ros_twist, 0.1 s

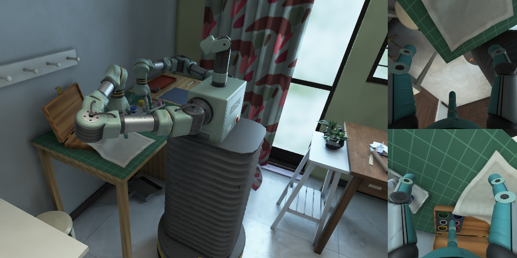R 491 -69 137, -1 0 -100, 0 100 0, 142, tips 0 -82 147, 71 41 147, -71 41 147. L 370 261 212, 0 0 -100, 0 -100 0, 142, tips 0 82 147, 71 -41 147, -71 -41 147. Base. Camera -327 1018 817, 35 -79 -51, -89 -45 8

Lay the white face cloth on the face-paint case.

right_twist: {linear: {x: -0.008, y: 0.012, z: 0.006}, angular: {x: -0.02, y: -0.02, z: 0.00}}
right_gripper: {position: 0.142}
right_thumb: {thumb_x: 0.000, thumb_y: 0.000, thumb_z: 0.000}
right_index: {index_x: 0.000, index_y: 0.000, index_z: 0.000}
right_middle: {middle_x: 0.000, middle_y: 0.000, middle_z: 0.000}
left_twist: {linear: {x: -0.009, y: 0.013, z: 0.000}, angular: {x: -0.02, y: -0.02, z: 0.00}}
left_gripper: {position: 0.142}
left_thumb: {thumb_x: 0.000, thumb_y: 0.000, thumb_z: 0.000}
left_index: {index_x: 0.000, index_y: 0.000, index_z: 0.000}
left_middle: {middle_x: 0.000, middle_y: 0.000, middle_z: 0.000}
cmd_vel: {linear: {x: 0.000, y: 0.000}, angular: {z: 0.00}}
